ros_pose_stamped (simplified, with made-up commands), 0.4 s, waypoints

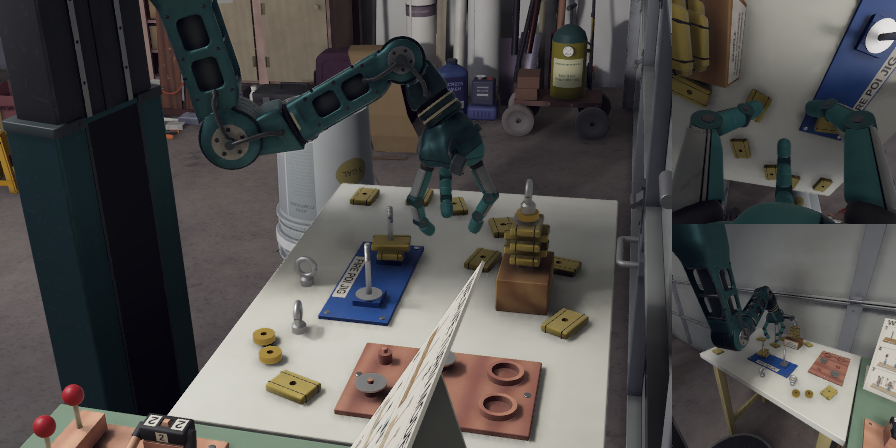R 416 160 85, 0 0 -100, -100 0 0, 58, tips 0 -37 153, 32 19 152, -33 19 153. Base. Camera 904 -974 647, -47 78 -42, 87 50 -5
pose: {position: {x: 0.4158, y: 0.1600, z: 0.0852}, orientation: {x: -0.708, y: 0.706, z: 0.002, w: 0.001}}
gripper: {position: 0.0581}
thumb: {thumb_x: 0.0000, thumb_y: -0.0372, thumb_z: 0.1530}
index: {index_x: 0.0324, index_y: 0.0187, index_z: 0.1525}
middle: {middle_x: -0.0325, middle_y: 0.0188, middle_z: 0.1527}
base: {forward: 0.0000, left: 0.0000, turn_left: 0.000}

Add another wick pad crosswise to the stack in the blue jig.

pose: {position: {x: 0.4492, y: 0.2032, z: 0.0490}, orientation: {x: -0.614, y: 0.789, z: 0.001, w: 0.001}}
gripper: {position: 0.0585}
thumb: {thumb_x: 0.0000, thumb_y: -0.0373, thumb_z: 0.1530}
index: {index_x: 0.0323, index_y: 0.0191, index_z: 0.1524}
middle: {middle_x: -0.0331, middle_y: 0.0185, middle_z: 0.1527}
